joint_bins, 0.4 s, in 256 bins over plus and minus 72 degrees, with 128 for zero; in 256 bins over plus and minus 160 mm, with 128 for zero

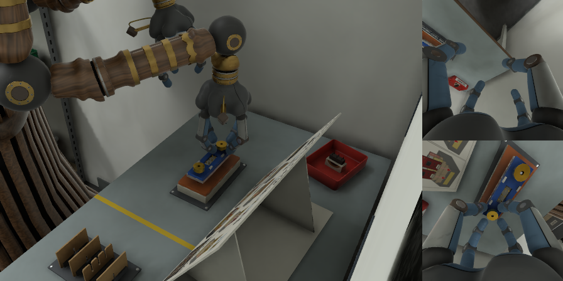R joints -31 -10 24 111 4 -102 -111, 461 -222 886, 0 0 -100, -49 87 0, 40, tips 0 -30 179, 29 0 179, 0 29 179, -29 0 178. L joints -14 -18 -14 128 -3 -93 -19, 415 35 974, 26 -16 -95, -67 68 -30, 65, tips 0 42 179, 87 0 179, 0 -42 179, -87 0 179. Torso joints 596. Base. Camera 246 -990 1485, 19 78 -60, 97 -22 2

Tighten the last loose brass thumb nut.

128 128 128 128 128 128 128 37 128 135 128 122 128 128 128 122 129 133 128 128 128 128 128 128 128 128 128 85 128 128 128 128 128 128 128 128 128 128 128 128 128 128 128 128
